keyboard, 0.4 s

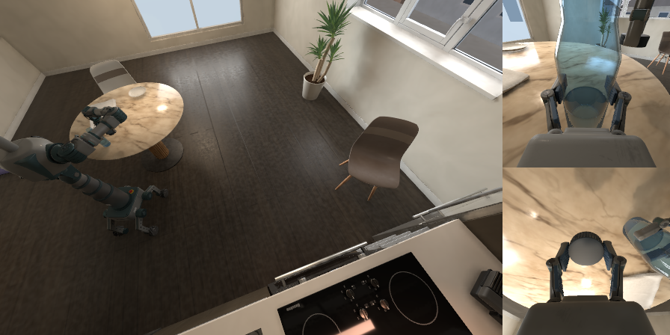R -1262 1046 1009, 0 100 0, -98 0 -22, 55. L -1405 1102 1014, 72 0 70, 70 0 -72, 66. Base. Camera 1948, -3 86 51, 100 4 0

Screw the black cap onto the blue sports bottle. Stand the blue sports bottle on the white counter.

R> a39 r80 w3 q12 x10 L> x10
